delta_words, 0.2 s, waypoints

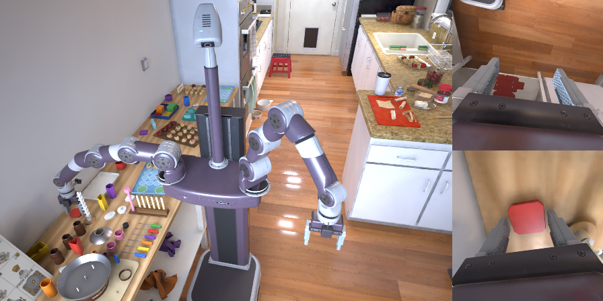R -840 1132 1101, -5 100 1, 100 5 -1, 67. L 286 860 654, 0 100 0, 97 0 -24, 94. Base. Camera 1154, -3 58 82, 100 5 0

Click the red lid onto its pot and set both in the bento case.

R down 5 tipaway 0 L right 1 B500500500
